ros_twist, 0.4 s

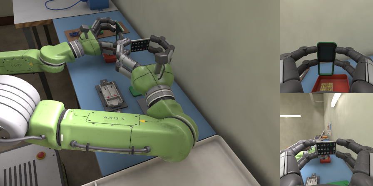R 533 -156 215, 12 97 20, 99 -12 0, 47, tips 18 -32 134, 18 31 134, -18 31 134, -18 -31 134. L 570 96 107, 98 12 17, 17 -94 -31, 39, tips 18 28 130, 18 -28 131, -18 -28 131, -18 28 131. Base. Camera 332 -585 513, 32 63 -71, 92 -40 5

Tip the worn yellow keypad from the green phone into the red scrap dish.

right_twist: {linear: {x: 0.000, y: 0.000, z: 0.000}, angular: {x: 0.00, y: 0.00, z: 0.00}}
right_gripper: {position: 0.044}
right_thumb: {thumb_x: 0.000, thumb_y: 0.000, thumb_z: 0.000}
right_index: {index_x: 0.000, index_y: 0.000, index_z: 0.000}
right_middle: {middle_x: 0.000, middle_y: 0.000, middle_z: 0.000}
right_ring: {ring_x: 0.000, ring_y: 0.000, ring_z: 0.000}
left_twist: {linear: {x: 0.010, y: -0.024, z: -0.004}, angular: {x: -0.06, y: 0.42, z: 0.00}}
left_gripper: {position: 0.024}
left_thumb: {thumb_x: 0.000, thumb_y: 0.000, thumb_z: 0.000}
left_index: {index_x: 0.000, index_y: 0.000, index_z: 0.000}
left_middle: {middle_x: 0.000, middle_y: 0.000, middle_z: 0.000}
left_ring: {ring_x: 0.000, ring_y: 0.000, ring_z: 0.000}
cmd_vel: {linear: {x: 0.000, y: 0.000}, angular: {z: 0.000}}
